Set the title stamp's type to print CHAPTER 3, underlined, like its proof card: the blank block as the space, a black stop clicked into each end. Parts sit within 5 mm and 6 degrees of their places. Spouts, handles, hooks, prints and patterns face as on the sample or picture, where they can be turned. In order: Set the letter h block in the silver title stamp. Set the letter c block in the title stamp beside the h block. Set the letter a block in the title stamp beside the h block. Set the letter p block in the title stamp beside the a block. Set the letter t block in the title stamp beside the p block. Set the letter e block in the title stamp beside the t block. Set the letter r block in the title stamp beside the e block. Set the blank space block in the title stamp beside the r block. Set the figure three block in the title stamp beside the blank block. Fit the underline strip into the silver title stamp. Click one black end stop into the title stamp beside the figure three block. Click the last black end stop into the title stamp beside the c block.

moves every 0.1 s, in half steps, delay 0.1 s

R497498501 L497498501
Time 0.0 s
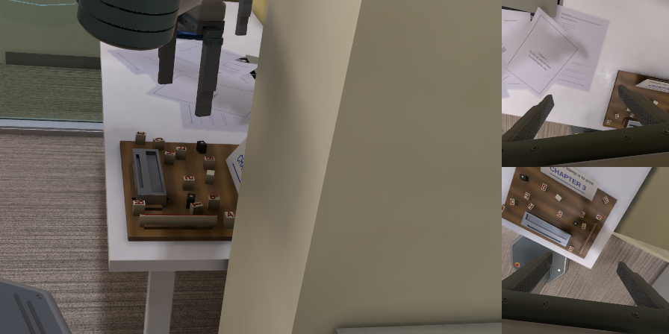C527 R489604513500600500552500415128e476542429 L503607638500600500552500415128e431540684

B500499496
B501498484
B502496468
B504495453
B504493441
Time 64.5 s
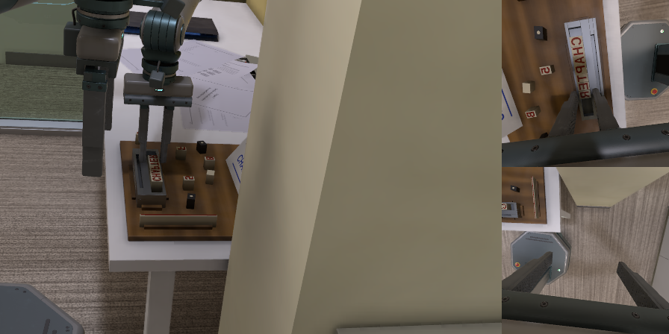C527 R465604458500600500510500400128e417542388 L474659559500600500402500480030e475574643

L499492502
L499480502
L502460501500494500500
L508438502500486500500
L522434501500468500500e514468504
L538450500500450500500e510480502
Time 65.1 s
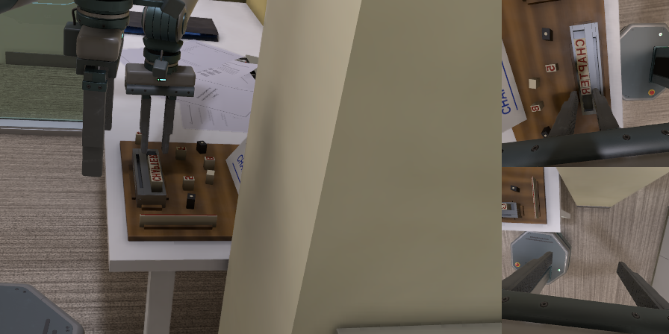C527 R465604458500600500510500400128e417542388 L476650559500600500404500473030e476570643

L549474499500432500500e503496499
L558490498500422500500
L562496500500416500500
L562498500500414500500
L563500498500414500500
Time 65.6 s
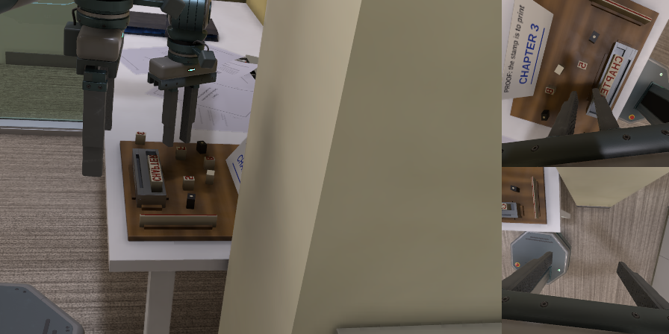C527 R465604458500600500510500400128e417542388 L488647559499600500433500426030e476571643

L563502498501414498500
L560512499501418498500
L555530499499424497500
L544540501499438497500e491526481
L529538500498458499500
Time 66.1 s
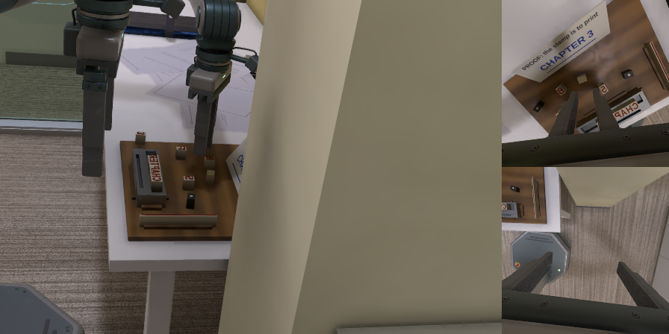C527 R465604458500600500510500400128e417542388 L501651558500600500485500401030e474577639

L515524500498476499500
L506512501
hold
L497500501501500498500
L497498501
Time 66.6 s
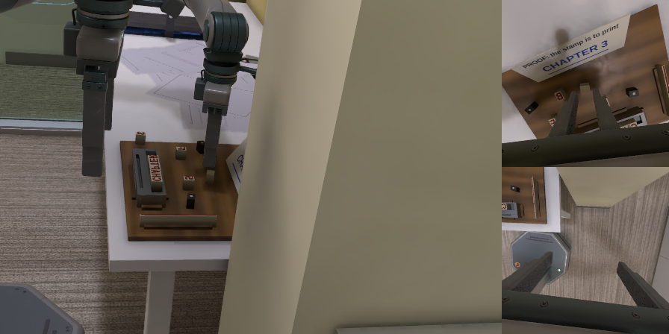C527 R465604458500600500510500400128e417542388 L503655558500600500496500400030e474578638

hold
hold
L497502501
L497508501500502500500
L497520501
L497528501
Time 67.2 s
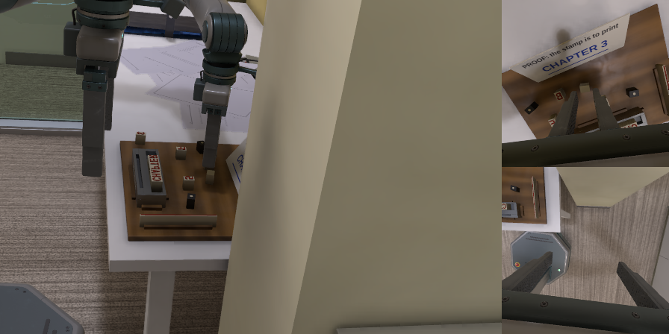C527 R465604458500600500510500400128e417542388 L503656558500600500495500400030e473579637

L497534501
L499534502
L499526502
L499518502
hold
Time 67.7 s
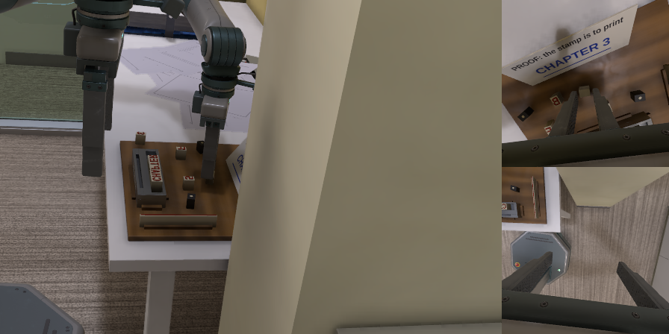C527 R465604458500600500510500400128e417542388 L503663558500600500495500400030e472582636

L497502501500500500485
hold
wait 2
L499496502
L499486502
L499470502
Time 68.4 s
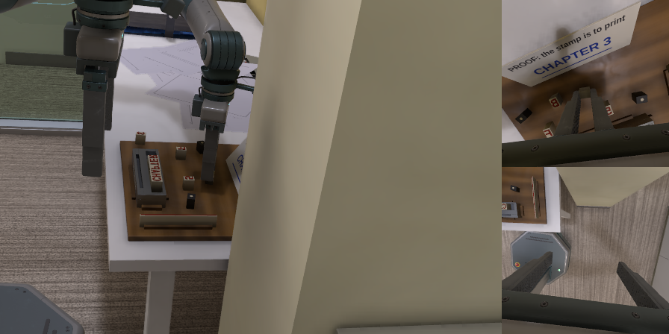C527 R465604458500600500510500400128e417542388 L503663558500600500495500400020e472582636

L497440501
L495416502498502499500
L489406506500512500500e523454517
L479412508500524500500e522452519
L463440509500544500500e516460518
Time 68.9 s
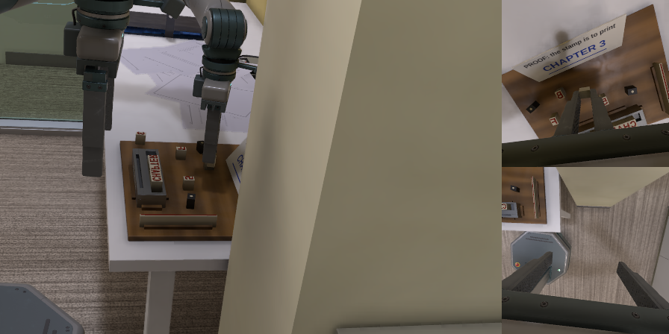C527 R465604458500600500510500400128e417542388 L502649558501600500491500400020e475575639

L448468511500562500500
L439488513500576500500
L433496515501582503500
L433498515501582503500
L433500515502582501500
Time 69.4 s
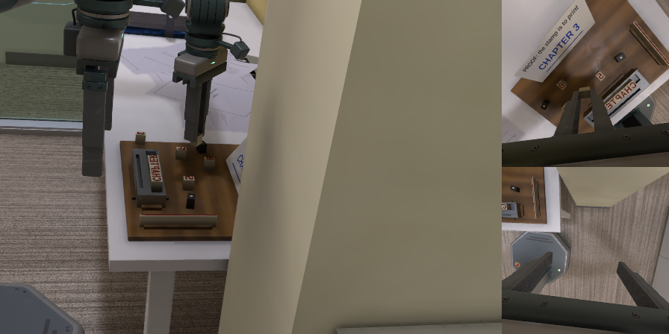C527 R465604458500600500510500400128e417542388 L491643560500600500445500416020e476570645

L433500515500582500500
L434498513500582500500e504480515
L436498514499578502500e506478511
L443500513499570502500
L458508509499550502500
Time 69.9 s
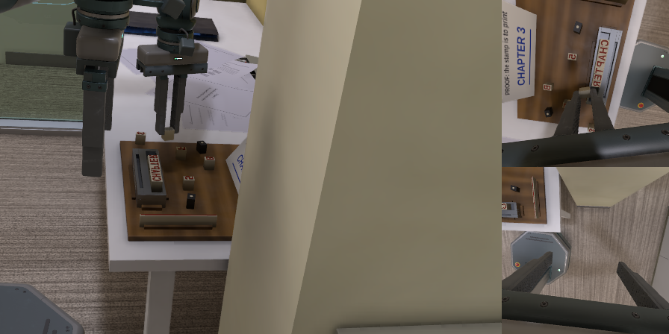C527 R465604458500600500510500400128e417542388 L478643563500600500408500462020e476566648

L473518505500532500500
L488540503
L495556502
L496556503
L499540502
